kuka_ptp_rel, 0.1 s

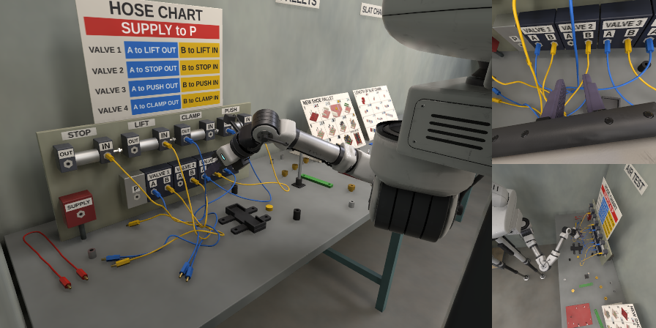R joints 70 72 -76 130 -126 76 40, 762 -17 167, 71 17 -68, 24 -97 1, 27. Torso joints 610. Base. Camera 100 468 504, 69 -63 -36, -67 -74 2

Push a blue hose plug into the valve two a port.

PTP_REL {A1 1.51, A2 0.06, A3 0.85, A4 0.10, A5 6.81, A6 -1.29, A7 -7.50}
